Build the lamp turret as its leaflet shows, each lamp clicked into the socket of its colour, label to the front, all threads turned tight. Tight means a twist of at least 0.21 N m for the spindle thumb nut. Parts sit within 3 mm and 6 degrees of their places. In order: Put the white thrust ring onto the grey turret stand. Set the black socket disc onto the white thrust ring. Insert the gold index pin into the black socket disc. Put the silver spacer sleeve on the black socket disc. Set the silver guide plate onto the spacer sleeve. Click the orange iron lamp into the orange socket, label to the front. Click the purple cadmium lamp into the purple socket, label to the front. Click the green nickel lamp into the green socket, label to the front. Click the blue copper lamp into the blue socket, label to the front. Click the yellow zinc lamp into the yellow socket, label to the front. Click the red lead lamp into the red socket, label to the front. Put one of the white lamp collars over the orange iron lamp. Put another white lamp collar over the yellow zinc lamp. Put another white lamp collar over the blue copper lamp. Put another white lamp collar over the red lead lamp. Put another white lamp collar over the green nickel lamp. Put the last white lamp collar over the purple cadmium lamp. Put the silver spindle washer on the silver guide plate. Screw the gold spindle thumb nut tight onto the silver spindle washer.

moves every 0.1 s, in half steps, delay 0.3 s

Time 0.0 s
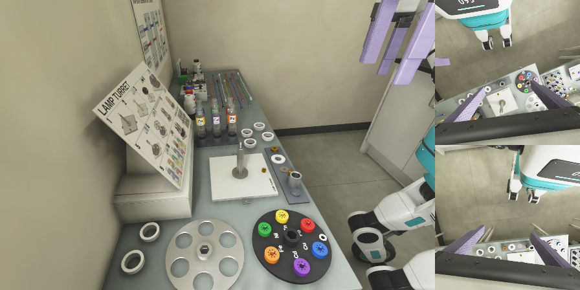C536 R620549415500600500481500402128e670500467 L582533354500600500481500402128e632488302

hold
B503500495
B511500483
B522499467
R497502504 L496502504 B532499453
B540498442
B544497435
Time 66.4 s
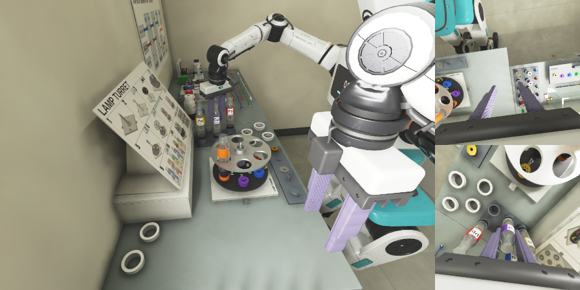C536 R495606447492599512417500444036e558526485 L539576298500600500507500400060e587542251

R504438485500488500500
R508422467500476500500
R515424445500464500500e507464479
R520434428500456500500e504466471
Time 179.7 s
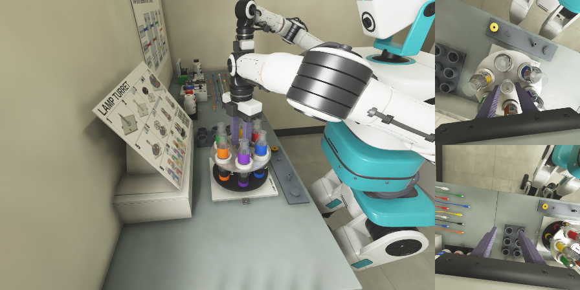C536 R528576470500600500506500400060e585534511 L516602390500600500556500417044e537524319

R541560430e495502498 L504408487500504500516e524458490
R543566429 L511414463500510500500
R542568428 L516432434500514500500
R540568428 L522454415500516500500
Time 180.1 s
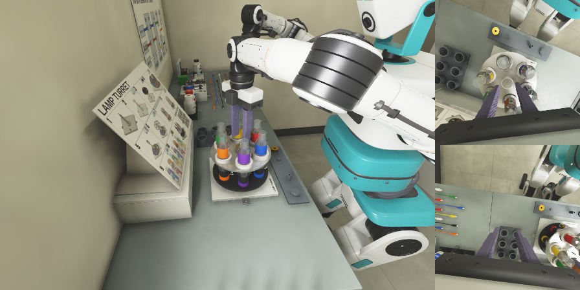C536 R533583460499600501506501400046e585534511 L516587390500600500555500417044e541517318

R539570431 L524470405499516498500
R539572431 L524480401499514498500e533502410
R537572432 L526486400499514498500e537508410
R538572434 L528490399499516498500e539516413
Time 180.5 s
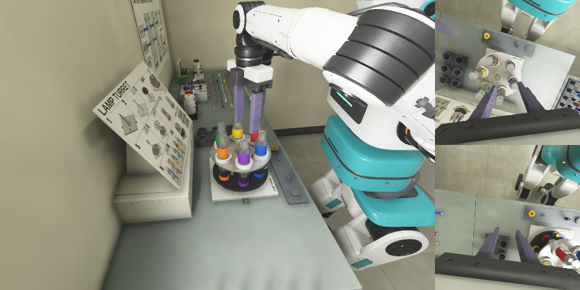C536 R543598444499600501506501400046e578536508 L520574374499600501546501411060e546515301

R534568443 L526494400497516499500e543524416
R526558453 L525498398497516499500e547528420
R518542469 L525500398497516499500
R512526483 L526502400499516498500
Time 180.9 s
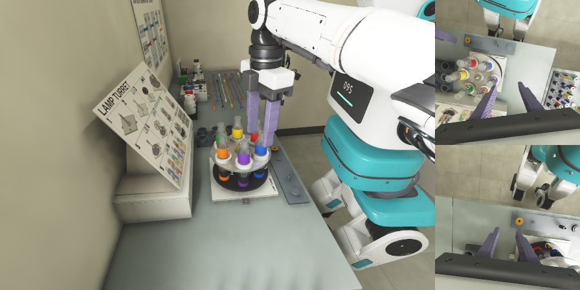C536 R551614429500600500506500400046e567539500 L525571352500600501535501406060e555518281

R504514491e492502493 L526504400499514498500
R501506497e497496495 L525506398497514499500
R498502501 L525508398498516501500
L526510400500516500500
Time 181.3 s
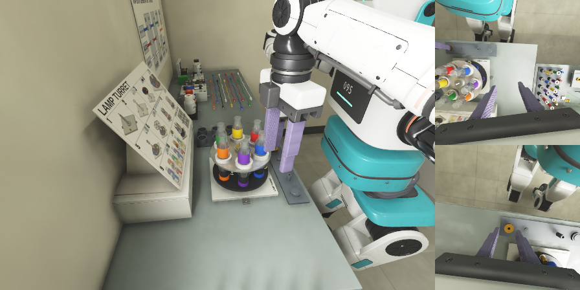C536 R555623423500600500506500400046e562541496 L531571330500600501524501403060e567527265

L524512410497512499500
L520514428497510499500e547534474
L512512452497508499500e537518484
L506510472e521508492
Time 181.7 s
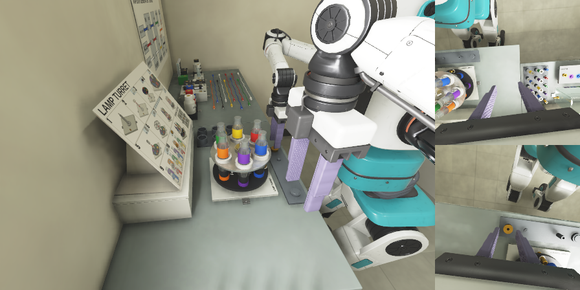C536 R555623423500600500506500400046e562541496 L537573308500600501512501401060e581539253

R500500500 L502508486497502499500
hold
hold
L500500500500500500500
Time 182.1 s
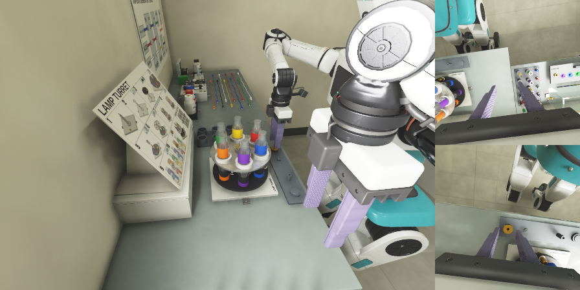C536 R555623423500600500506500400046e562541496 L539576298500600500507500400060e587542251

hold
hold
R500514500
R502526499
R504532498502498499500
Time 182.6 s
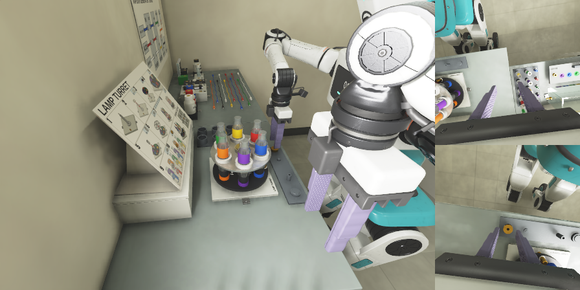C536 R555623423500600500506500400046e562541496 L539576298500600500507500400060e587542251

R504532498
R500524500500500500500
R500518500
hold
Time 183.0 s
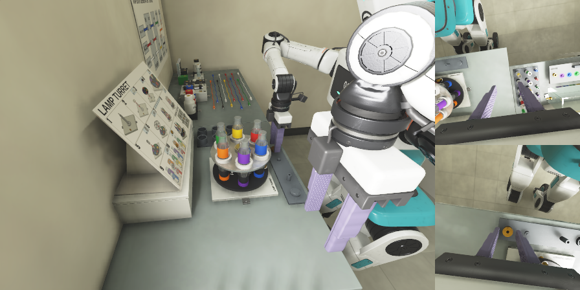C536 R555630422500600501507501400046e560544495 L539576298500600500507500400060e587542251

hold
hold
R500500500500500500460
R500500500500500500460
